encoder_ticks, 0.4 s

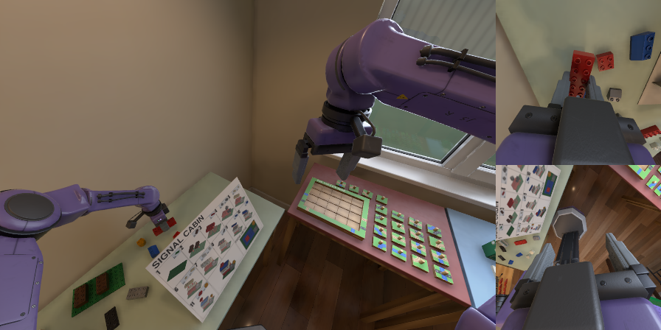R joints 152 50 65 110 -1 -127 101, 377 -196 518, 0 0 -100, 0 -100 0, 94. L joints 108 28 21 75 -33 -49 -25, 566 327 70, 1 0 -100, -81 -58 -1, 30. Torso joints 825. Base. Camera 135 -10 769, 75 -8 -65, -11 -99 0
3781,2616,2793,3296,2041,598,3198,94,3271,2369,2291,2901,1674,1493,1760,30,825,0,0,2048

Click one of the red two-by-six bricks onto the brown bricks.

3780,2617,2793,3296,2039,598,3197,94,3381,2424,2248,3080,1574,1531,1729,0,825,0,0,2048
